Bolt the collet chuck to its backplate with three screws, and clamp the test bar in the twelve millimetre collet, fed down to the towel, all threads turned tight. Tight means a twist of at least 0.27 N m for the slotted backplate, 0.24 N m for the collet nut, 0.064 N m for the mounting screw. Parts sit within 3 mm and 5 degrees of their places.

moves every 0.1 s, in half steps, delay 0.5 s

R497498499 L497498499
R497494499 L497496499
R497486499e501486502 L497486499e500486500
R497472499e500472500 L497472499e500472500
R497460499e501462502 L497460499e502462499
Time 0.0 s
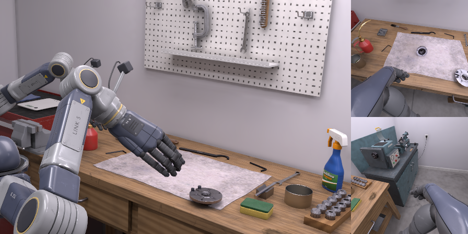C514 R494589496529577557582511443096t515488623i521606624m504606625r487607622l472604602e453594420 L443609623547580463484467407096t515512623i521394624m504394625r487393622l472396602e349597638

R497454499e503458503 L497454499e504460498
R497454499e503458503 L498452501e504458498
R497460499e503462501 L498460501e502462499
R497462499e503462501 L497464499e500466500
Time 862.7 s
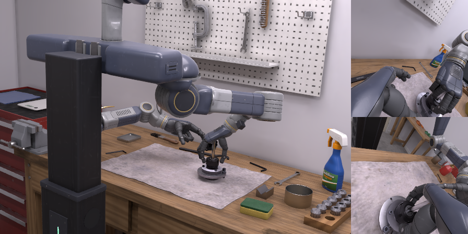C514 R542652663500600501400500495052t514513624i524580625m506581625r490540566l478539559e572580595 L525642690551547428418500442093t515507624i524399625m507399625r490460566l478461559e410631673

R500500496500608500500t504540487i498479496m499481494
R499500498500608500500t506538487i498480495r500500497l501500497
R497500499500606500500t503519496i499490498m500491497r500500499l501500500
R497500499502598499500t501499500i500501500m501500500r500500502l500500502
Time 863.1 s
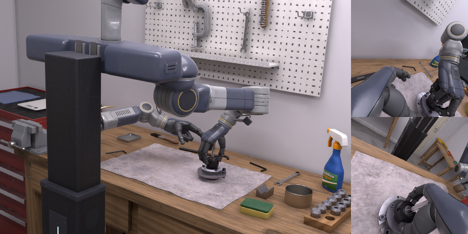C514 R542652664500600500408500462046t515515624i524577625m506576625r490540566l478539560e568580604 L524642690551547428418500442093t515507624i524399625m507399625r490460566l478461559e410632673

R497500499502584499500t500498500i500502500m501502500r500500502l500500502e504426479
R497498499501550502500t501497500i500503500m500503500
Rt501497500i500503500m500503500
hold
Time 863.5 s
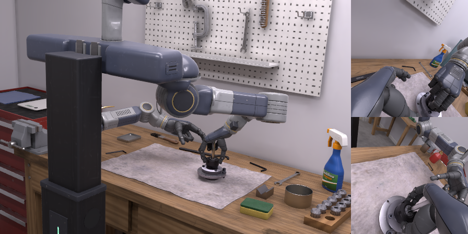C514 R543652663500600500408500540041t513519624i524576625m505575625r491540563l479539556e576579583 L524642690551547428418500442093t515507624i524399625m507399625r490460566l478461559e410632673

R498500496
R498500496501492497500
R497498499501460497500t501500500m500501500r500500501l500500501
R497498499500428500500i499501500
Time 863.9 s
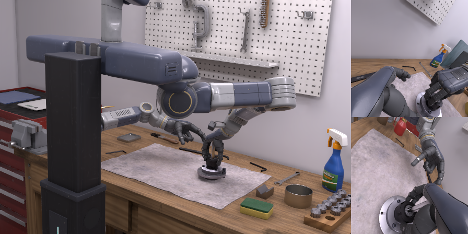C514 R542652663500600500446500584047t512515624i524578625m506578625r491540564l479539558e578567576 L524642690551547428418500442093t515507624i524399625m507399625r490460566l478461559e410632673

R497500499500410500500t501499500m500501500l500500501
R497500499500398500500
R497498499500390500500t501499500r499500501
R497498499500388500500
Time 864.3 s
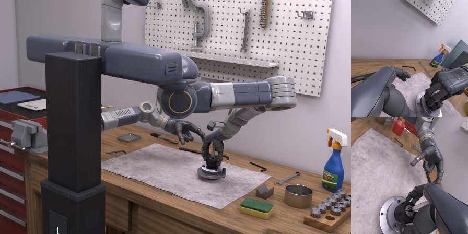C514 R542652663500600500444500583051t513514624i524580625m506579625r491540564l479539558e578567576 L524642690551547428418500442093t515507624i524399625m507399625r490460566l478461559e410632673

R496498500499388498500t501505500i500495500m500495500
R497498499499388498500
R499498498499414498500i500495500
R497498499499462498500t500499500i500496500m500496500
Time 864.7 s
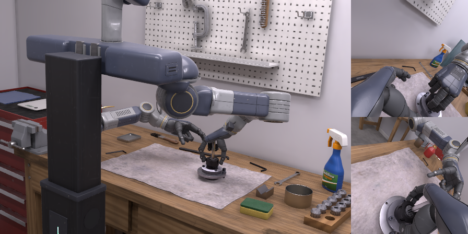C514 R542652663500600501405500533052t514513624i523581625m506580625r491540565l479539559e576579585 L525642690551547428418500442093t515507624i524399625m507399625r490460566l478461559e410632673

R498500496499518498500t500507500i500497500
R500500496499568498500t501524496i499490499m500491498r500501498l500500498
R503500497499600498500t503539489i498483496m500485495r500500497
R501500497500612500500t505541486i498481495m499483493l501500497
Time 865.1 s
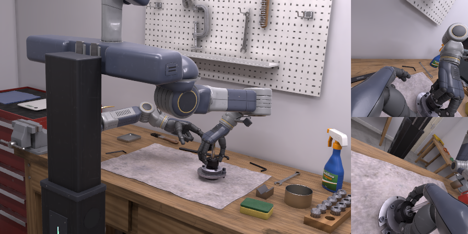C514 R542652663499600501413500450047t515515624i523577625m506577625r490540566l479539559e566580607 L524642690551547428418500442093t515507624i524399625m507399625r490460566l478461559e410632673

R498500496502614499500t507542486i498478495m499480493r500500497
R498500496502614499500t507540487i498479495m499481494r500500497l501501497
R497500497500608500500t503521495i499489498m500490497r500500499l500500499
R497500497500596500500t499500500i500501500m501500500r500500502l500500502
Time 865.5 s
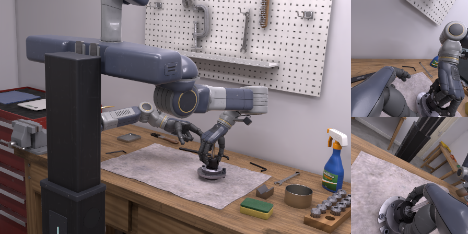C514 R542652663500600500406500466043t513517624i524575625m506574625r490540565l479539558e570580600 L524642690551547428418500442093t515507624i524399625m507399625r490460566l478461559e410632673

R497500497502584499500t500499500i500502500m500502500r500500502l500500502
R497500497503556501500t501498500i500503500m500503500l500500501
Rt501498500i500504500m500503500
Rt501497500m500504500r500500501l500500501
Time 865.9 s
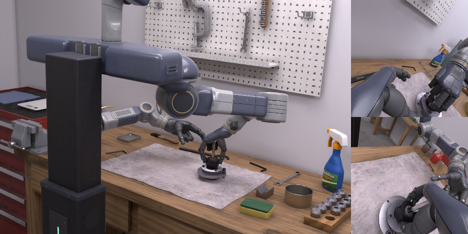C514 R542652663501600500408501539041t513518624i524575625m506574625r490540562l479539555e576579583 L524642690551547428418500442093t515507624i524399625m507399625r490460566l478461559e410632673

Rt502498500r500500502l500500502
Rt502499500i500501500
hold
R499498498499488498500r500500501l501500501
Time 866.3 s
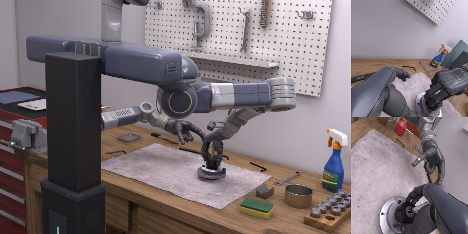C514 R542652663500600500446500584047t512515624i524577625m506577625r490540563l479539557e578567576 L524642690551547428418500442093t515507624i524399625m507399625r490460566l478461559e410632673

R500498500499456498500
R500498500498428501500
R499498498498410501500
R499498498500396500500
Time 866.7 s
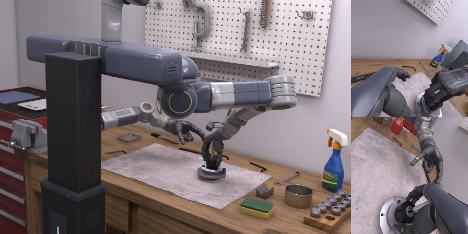C514 R542652663500600501448500585053t514512624i524580625m506581625r490540565l478539559e578566576 L524642690551547428418500442093t515507624i524399625m507399625r490460566l478461559e410632673

R497498499500388500500
R496498500499386498500t501501500i500499500
R496498500499388498500t501505500i500495500m500495500
R499498498499388498500
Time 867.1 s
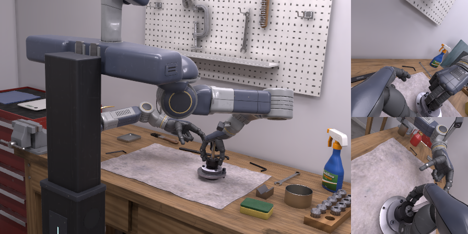C514 R542652663501600500419501559053t514512624i524580625m506581625r490540566l479539559e578575577 L524642690551547428418500442093t515507624i524399625m507399625r490460566l478461559e410632673

R499498498499418498500t500505500i500495500m500495500
R499498498499466498500t500499500i500499500m500496500
R499500498499522498500t500509499i499496499m500497499
R501500497499574498500t501525495i498489498m500490497r500501498l500500498
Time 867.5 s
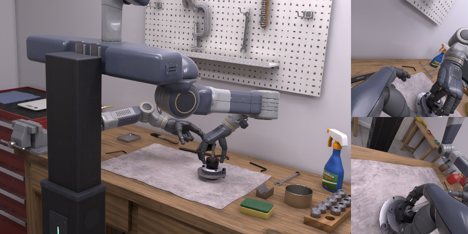C514 R542652663500600501402500478052t515513624i524580625m506581625r490540566l479539559e572580596 L524642690551547428418500442093t515507624i524399625m507399625r490460566l478461559e410632673

R501500497500602500500t504539488i498481495m500484494r500500497
R501500497500612500500t506540487i498479495m499482494r500500497l501500497
R498500496500614500500t507540486i498478494m499480493r500500497
R498500496502614499500t507538487i497479495m500481494
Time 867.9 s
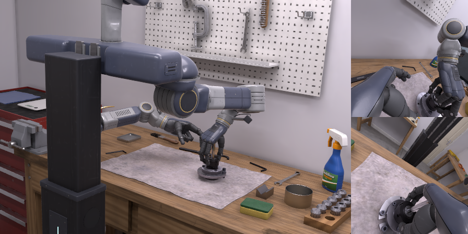C514 R542652663500600501421500439046t515514624i524576625m506575625r490540566l479539559e564579610 L524642690551547428418500442093t515507624i524399625m507399625r490460566l478461559e410632673

R498500496502606499500t503519496i498490498m500491498r500500499
R498500496500594500500t500499500i499500500m501500500r500500501l500500501
R497500499500584500500t500498500i500502500m500502500
R497500499503554501500t501498500i500503500m500503500r500500501
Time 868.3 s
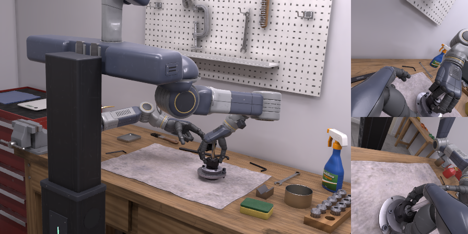C514 R542652663501600500401501510042t513518624i525575625m506575624r490540563l479539557e573581594 L524642690551547428418500442093t515507624i524399625m507399625r490460566l478461559e410632673

Rt501497500i500504500m500503500
Ri500503500
Rt501498500
Rt501499500m500501500r500500501l500500501
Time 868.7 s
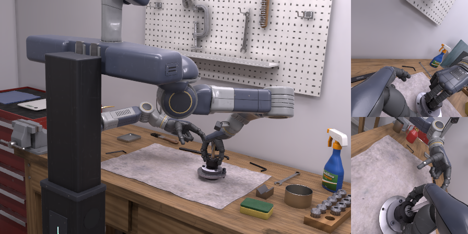C514 R542652663501600499435501576045t511516624i524576625m506576625r490540562l479539556e578574577 L524642690551547428418500442093t515507624i524399625m507399625r490460566l478461559e410632673

Rt502500500m500501500r500500502l500500502
R497498497499484498500
R498498496499452498500i499501500m500501500r500500502l500500502
R499498498500426500500t501500500
R499498498498408501500
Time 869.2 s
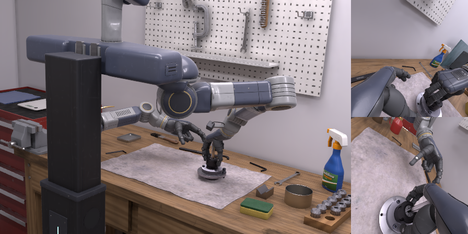C514 R542652663500600500448500585052t513513624i524580625m506579625r490540563l479539557e578567576 L524642690551547428418500442093t515507624i524399625m507399625r490460566l478461559e410632673

R497498499500394500500
R496498500500388500500
R496498500499388498500t500502500i500498500m500499500
R497498499499386498500t500505500i500495500m500496500
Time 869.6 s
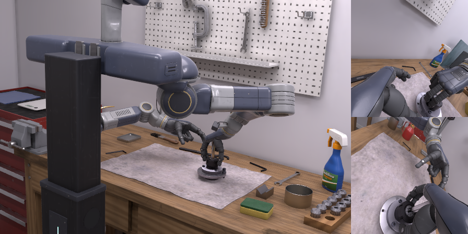C514 R542652663501600500429501570053t514513624i524581625m506580625r490540566l479539559e578572576 L524642690551547428418500442093t515507624i524399625m507399625r490460566l478461559e410632673

R499498498499388498500t500505500
R499498498499422498500t500500501i500495500m500496500
Rt500499500i500496500m500496500
R498500496499528498500i500501500m500496500
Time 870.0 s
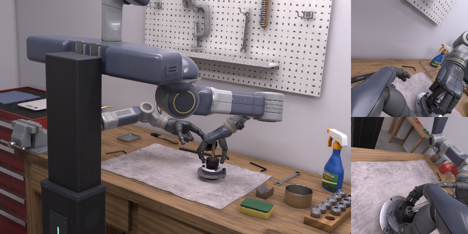C514 R542652663500600501400500498053t515513624i523581625m506581625r490540566l479539560e574581591 L525642690551547428418500442093t515507624i524399625m507399625r490460566l478461559e410632673

R501500497499578498500t501513498i500496499m500497499r500501499l500500499
R503500497500604500500t502529494i499489498m500491497r500500497l500500497
R501500497500612500500t504541487i498481496m499483494l501500497
R499500498500616500500t506540487i498481496m499481494r500500497
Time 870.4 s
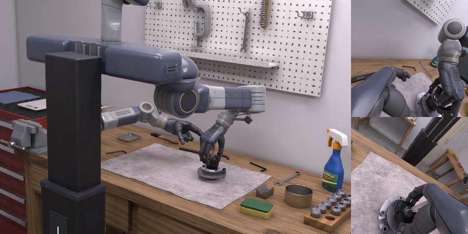C514 R542652663500600501423500437047t515514625i524576625m506576625r490540566l479539560e564580610 L524642690551547428418500442093t515507624i524399625m507399625r490460566l478461559e410632673

R499500498502616499500t506536489l501500498
R497500499502606499500t503517497i499492499m501491498l500500499
R497500499500594500500t500499500i499501500m501500500r500500501l499500501
R499500498500582500500t500498500i499502500m500502500
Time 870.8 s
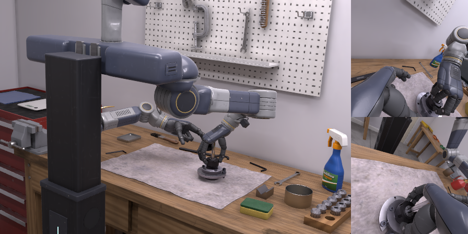C514 R542652663501600500400501490042t513518624i524575625m506576625r490540564l478539558e571581599 L524642690551547428418500442093t515507624i524399625m507399625r490460566l478461559e410632673

R499500498503550501500t501497500i499504500m500503500l500500501
Rt501497500i500503500m500503500r500500501
hold
Rt501499500i500502500r500500501l500500501
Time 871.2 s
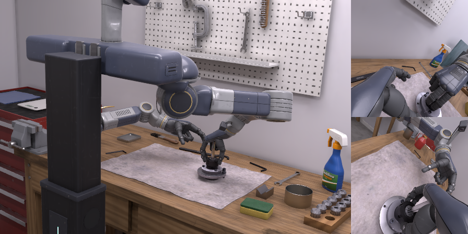C514 R542652663501600499431501572043t512517624i525575625m506576625r491540562l479539556e578574576 L524641690551547428418500442093t515507624i524399625m507399625r490460566l478461559e410632673

Rm500501500r500500502l500500502
Rt502500500
R497498499499482498500
R497498499499448498500
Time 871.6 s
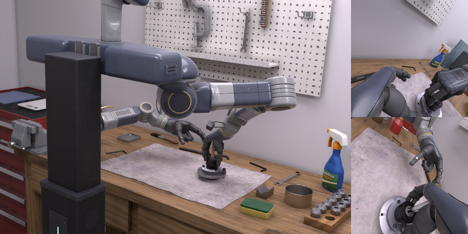C514 R542652663500600500448500585050t512514624i524579625m506579625r491540563l478539557e578567575 L524642690551547428418500442093t515507624i524399625m507399625r490460566l478461559e410632673

R497498499500422500500i500501500
R497498499500406500500
R497500499500394500500
R497500499500388500500
R496498500500386500500t501503500i500497500m500498500
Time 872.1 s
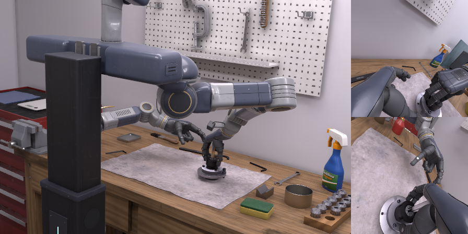C514 R542652663501600500443501582052t514513624i524580625m506580625r491540565l478539559e578569575 L524642690551547428418500442093t515507624i524399625m507399625r490460566l478461559e410632673

R496498500499386498500t501505500i500495500m500495500
R497498499499390498500i500495500
R499498498499428498500t500499500i500495500m500495500
R499498498499478498500t500503500i499499500m500499500
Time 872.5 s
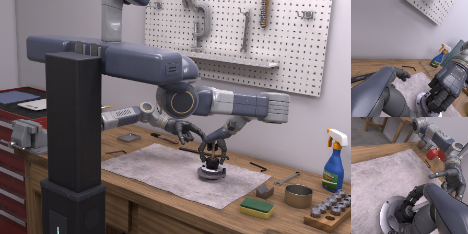C514 R542652663501600500404501527052t514513624i524581625m506581625r491540565l478539559e576580586 L525642690551547428418500442093t515507624i524399625m507399625r490460566l478461559e410632673

R500498496499534498500t500520497i499492499m500493498r499500499l501500499
R501500497499582498500t502535491i498484497m500486495r500500497l501500497
R501500497499606498500t504539487i498480495m500482494r500500497
R499500498500612500500r500500497l501500497
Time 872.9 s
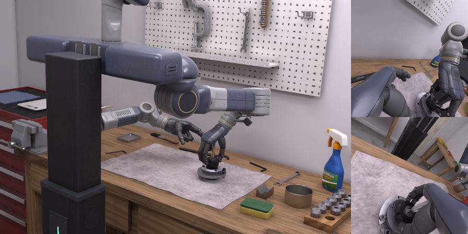C514 R542652663499600501416500445046t516515624i524577625m506576625r491540565l478539559e566580608 L524642690551547428418500442093t515507624i524399625m507399625r490460566l478461559e410632673

R499500498502614499500i497479495m499480494r500500497
R498500496502614499500t506531491i498483496m499484495l500500498
R498500496500604500500t502514498i499493499m500493499r500501500l500501500
R497502499500594500500t500500499i500501500m501500500r500500502l500500501
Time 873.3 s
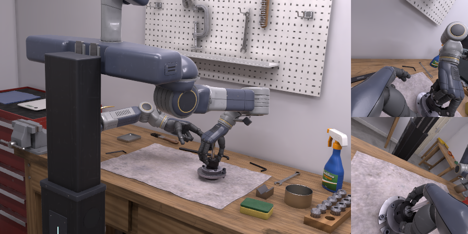C514 R542652663500600500407501462041t513519624i524575625m506574625r490540564l479539558e568581604 L524642690551547428418500442093t515507624i524399625m507399625r490460566l478461559e410632673

R497500499502578499500t501499500i500502500m501502500e503422486
R497500497503544501500t501498500i500503500m500503500
Rt501498500i500504500m500504500
Rt502497500i499504500m500504500r500500502l500500502
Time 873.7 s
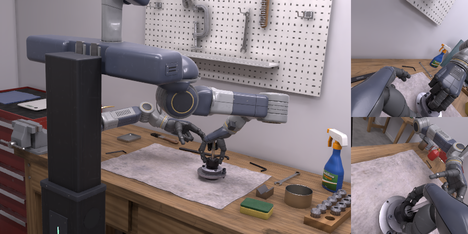C514 R542652663501600500411501545041t513518624i524575625m506574625r491540561l479539555e577579582 L524642690551547428418500442093t515507624i524399625m507399625r490460566l478461559e410632673

Rt503497500m500502500
R499498498t503499500
Rr499500502l500500502
R499498498
